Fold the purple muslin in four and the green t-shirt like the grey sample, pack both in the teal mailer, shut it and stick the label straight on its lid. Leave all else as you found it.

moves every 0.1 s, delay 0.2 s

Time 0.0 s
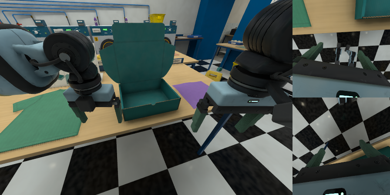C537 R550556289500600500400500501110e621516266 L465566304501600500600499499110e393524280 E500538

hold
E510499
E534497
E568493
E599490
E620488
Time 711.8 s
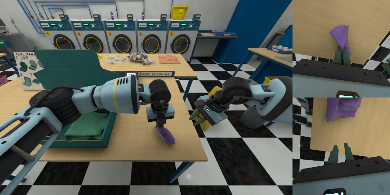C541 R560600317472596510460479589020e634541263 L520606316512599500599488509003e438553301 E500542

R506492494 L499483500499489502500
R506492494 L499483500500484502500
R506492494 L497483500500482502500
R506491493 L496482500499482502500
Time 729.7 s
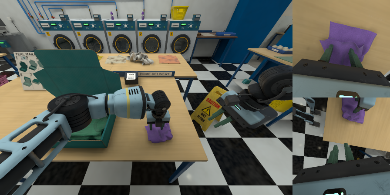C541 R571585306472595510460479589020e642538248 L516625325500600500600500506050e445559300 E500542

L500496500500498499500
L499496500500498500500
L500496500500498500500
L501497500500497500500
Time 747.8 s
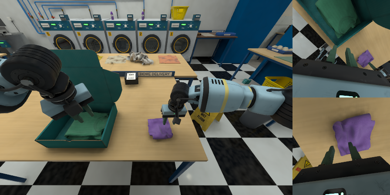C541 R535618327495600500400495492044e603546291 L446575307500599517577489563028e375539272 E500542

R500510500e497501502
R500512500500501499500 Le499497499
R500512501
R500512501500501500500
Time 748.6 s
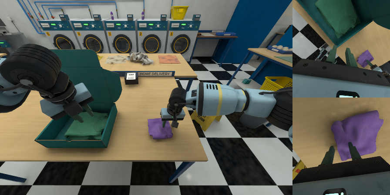C541 R535625328496600500400496494044e601548292 L446575307500599517577489563028e375538272 E500542

R500500500
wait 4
R500501500
R500502500
R500503500
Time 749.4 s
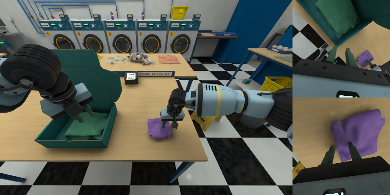C541 R535626328496600500400496494044e601549292 L446575307500599517577489563028e375538272 E500542

R500503500
hold
R500502500
R500502500
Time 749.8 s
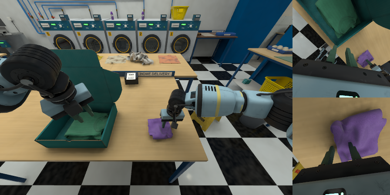C541 R535627328496600500400496494044e601550292 L446575307500599517577489563028e375538272 E500542

R500503500
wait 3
R500502500
R500502500500500499500
R500502500500500498500
R501502500500500498500
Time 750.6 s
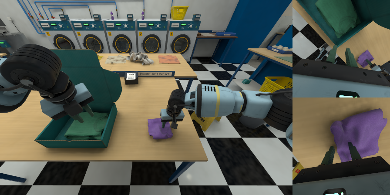C541 R535628328496600500400496494044e601550292 L446575307500599517577489563028e375538272 E500542

R501502500500500498500
hold
hold
hold
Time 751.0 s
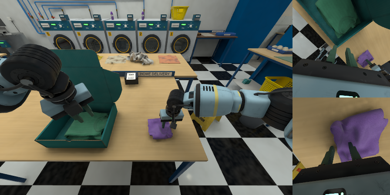C541 R535627328499600500400499493044e600549293 L446575307500599517577489563028e375538272 E500542

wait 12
R499503500499501500495
R498503499499501500490
R498503499500501501500
R499503499500501501494
R498503499
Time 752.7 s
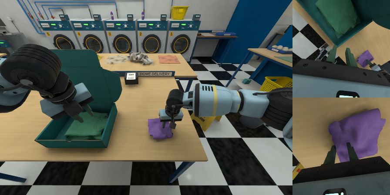C541 R534627328498600500400498494034e599549293 L446575307500599517577489563028e375538272 E500542

R498503500499500500494
R497503499499500501500
R498503499500500501495
R498503499500500502500
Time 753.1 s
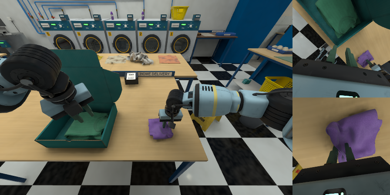C541 R533628328497600499400497495023e599550293 L446575307500599517577489563028e375538272 E500542

R498503500500500502494
R497503500499500502500
R497503499499500503495
R497503499500500503500
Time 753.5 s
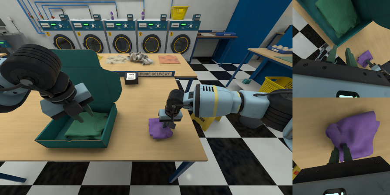C541 R532627328493600499400493494014e600551293 L446575307500599517577489563028e375538272 E500542

R499503499500500503500
hold
hold
hold
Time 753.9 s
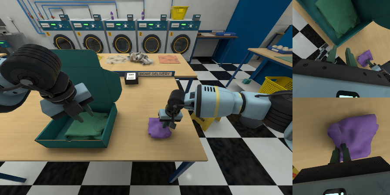C541 R531627328489599500401489494009e601551292 L446575307500599517577489563028e375538272 E500542

hold
hold
R500500500500500500500
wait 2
R500501500
hold
R500501500500500500495
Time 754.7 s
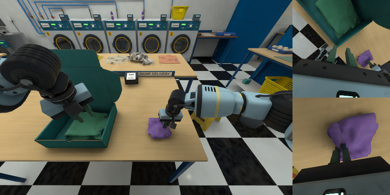C541 R531627328489599500401489494009e601551292 L446575307500599517577489563028e375538272 E500542

hold
hold
hold
hold
hold
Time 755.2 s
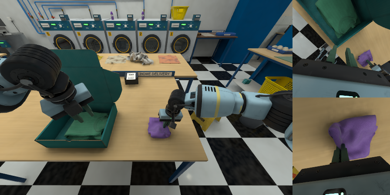C541 R531627328489599500401489494003e601551292 L446575307500599517577489563028e375538272 E500542

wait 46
R500501500
R500497500
R499492500
R498487500
R497483500
R496480500
R496481500
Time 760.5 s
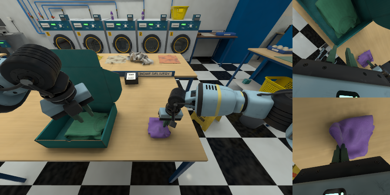C541 R531624327489599500401489494003e601550292 L446575307500599517577489563028e375538272 E500542

R497489500
hold
hold
hold
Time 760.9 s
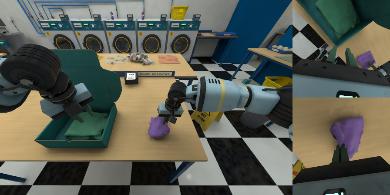C541 R529617328489599500401489494003e601546292 L446575307500599517577489563028e375538272 E500542

hold
R500496500 L498500500500501500500
R500492500500500499500 L496500500500502500500
R499490500 L495499500501502501500
R498489499500501498500 L494499500501502501500
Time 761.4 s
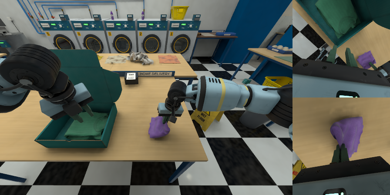C541 R529616328489599500401489494003e601546292 L445575307500599517577489563028e375538272 E500542

R497487500 L494499500501503500500
R496485500500501498500 L493500500501503500500
R495483500 L491499500501504501500
R493481500500501498500 L490499500501504501500
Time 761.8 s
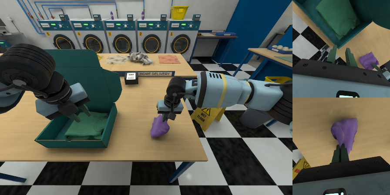C541 R528610327492600500400492496003e599542293 L442575307500598519580489559028e373538269 E500542

R491479499500501497500 L489499500501505501500
R489478499500501497500e487484504 L489499500501505501500
R487476500500501497500e485483504 L488498500501505501500
R486477499499501497500e483485504 L487498500502505501500
